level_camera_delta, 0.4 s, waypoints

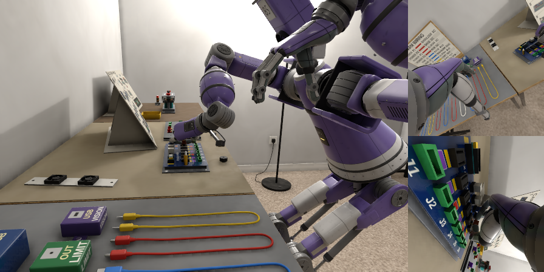R -72 282 940, -12 59 79, -99 0 -15, 6, tips 18 32 107, 19 61 107, 6 45 63, -11 43 56. L 161 58 520, 0 100 0, 99 0 11, 96, tips 15 12 123, 21 -106 124, 4 -106 125, -13 -107 122. Base. Camera 317, 0 26 96, 100 -1 0

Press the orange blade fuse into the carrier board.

R500501498500500500494t500504498i501494497m500500500r500500500 L500500500t500500500m500500500 B500500500
